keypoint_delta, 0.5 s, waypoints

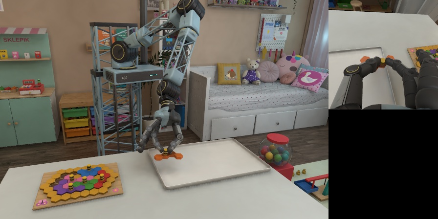R 12 430 801, -4 63 -78, -99 -12 -4, 9, tips 0 -18 175, 30 96 176, 0 14 177, -30 95 177. Camera 541, 1 32 95, 100 -2 0

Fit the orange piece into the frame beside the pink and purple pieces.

R275500460564500518585502504t500514494m500479491r500500500
